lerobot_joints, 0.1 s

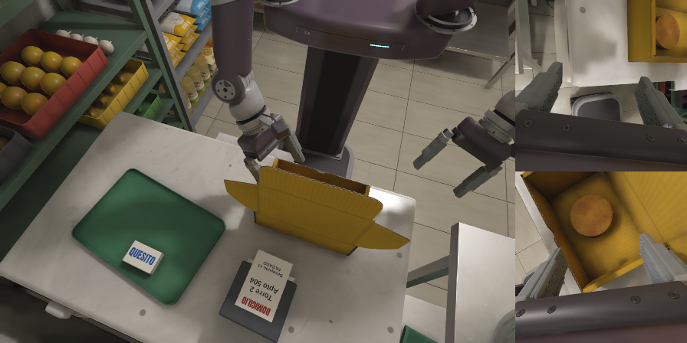R joints -1 27 42 94 91 32 27, 462 -63 126, 25 54 -81, 92 -40 2, 94. L joints 35 17 48 110 101 36 35, 380 258 127, 47 -37 -80, -25 -93 28, 94. Torso joints 814. Base. Camera 770 -11 682, -46 -17 -87, -30 95 -3
{"right_j1.pos": -0.9, "right_j2.pos": 26.8, "right_j3.pos": 41.8, "right_j4.pos": 94.4, "right_j5.pos": 91.3, "right_j6.pos": 32.2, "right_j7.pos": 27.4, "right_grip.pos": 99, "left_j1.pos": 35.2, "left_j2.pos": 17.0, "left_j3.pos": 48.4, "left_j4.pos": 110.0, "left_j5.pos": 100.6, "left_j6.pos": 35.5, "left_j7.pos": 35.4, "left_grip.pos": 100, "t1.pos": 814.4, "forward.pos": 0.0, "left.pos": 0.0, "turn_left.pos": 0.0}

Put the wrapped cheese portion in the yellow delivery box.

{"right_j1.pos": 4.8, "right_j2.pos": 23.6, "right_j3.pos": 46.1, "right_j4.pos": 96.1, "right_j5.pos": 99.9, "right_j6.pos": 32.1, "right_j7.pos": 21.2, "right_grip.pos": 99, "left_j1.pos": 35.2, "left_j2.pos": 17.1, "left_j3.pos": 48.6, "left_j4.pos": 109.8, "left_j5.pos": 100.9, "left_j6.pos": 35.5, "left_j7.pos": 35.1, "left_grip.pos": 100, "t1.pos": 815.6, "forward.pos": 0.0, "left.pos": -0.1, "turn_left.pos": 0.0}
